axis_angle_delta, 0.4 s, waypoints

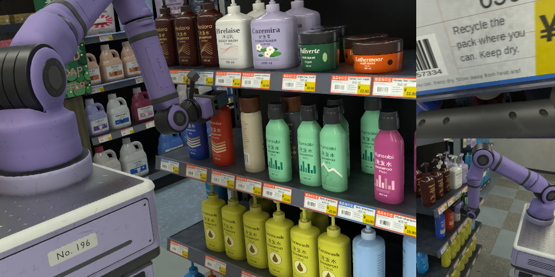R 851 51 979, 99 0 13, 0 -100 -1, 40. Camera -150 -972 1251, 65 71 -27, 71 -69 -10

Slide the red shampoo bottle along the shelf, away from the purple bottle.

position: 0.1 -0.1 -0.1; rotation: 0.20 -0.98 -0.01 0.6; gripper: 6.3
